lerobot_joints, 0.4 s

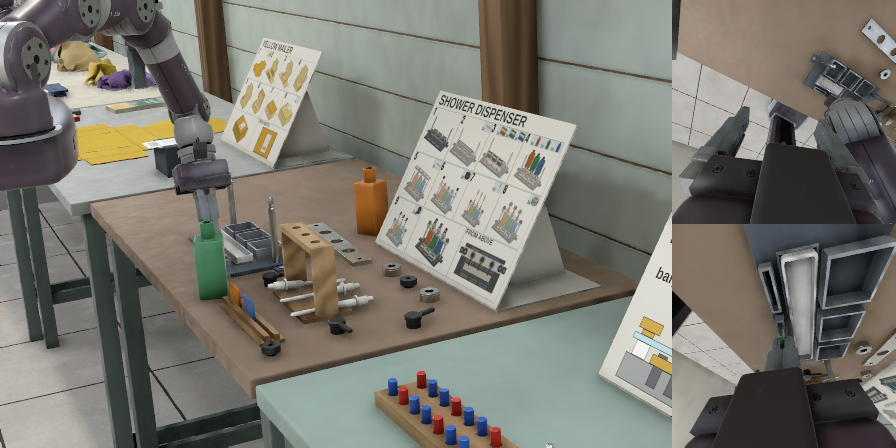R joints -51 71 12 64 -18 52 -32, 374 105 53, 1 -38 -93, 99 10 -3, 4. L joints 23 3 19 122 0 36 1, 326 301 300, 0 0 -100, 40 -92 0, 94. Torso joints 807. Base. Camera 63 -1848 615, 26 92 -28, 95 -29 -7
{"right_j1.pos": -50.6, "right_j2.pos": 70.5, "right_j3.pos": 12.1, "right_j4.pos": 64.3, "right_j5.pos": -18.4, "right_j6.pos": 51.6, "right_j7.pos": -31.8, "right_grip.pos": 4, "left_j1.pos": 22.8, "left_j2.pos": 2.6, "left_j3.pos": 19.2, "left_j4.pos": 122.1, "left_j5.pos": 0.2, "left_j6.pos": 35.9, "left_j7.pos": 0.6, "left_grip.pos": 100, "t1.pos": 806.7, "forward.pos": 0.0, "left.pos": 0.0, "turn_left.pos": 0.0}

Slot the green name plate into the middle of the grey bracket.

{"right_j1.pos": -47.7, "right_j2.pos": 62.0, "right_j3.pos": 16.7, "right_j4.pos": 73.4, "right_j5.pos": -14.9, "right_j6.pos": 38.1, "right_j7.pos": -35.9, "right_grip.pos": 0, "left_j1.pos": 22.8, "left_j2.pos": 2.6, "left_j3.pos": 19.2, "left_j4.pos": 122.1, "left_j5.pos": 0.1, "left_j6.pos": 35.9, "left_j7.pos": 0.6, "left_grip.pos": 100, "t1.pos": 806.7, "forward.pos": 0.0, "left.pos": 0.0, "turn_left.pos": 0.0}
